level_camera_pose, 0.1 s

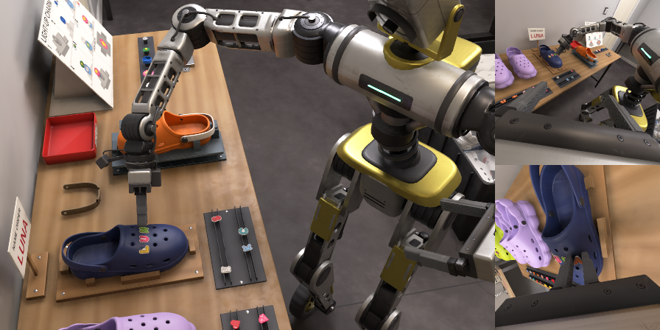R -247 934 762, 0 81 -58, -16 57 80, 17. L 285 666 521, -68 43 60, 64 -5 76, 110. Base. Camera 1830, -1 71 71, 100 1 0
R438734440500581442484557580017 L571666380432543560564495576110 B500500500

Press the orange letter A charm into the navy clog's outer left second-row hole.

R438734440500582442484557581015
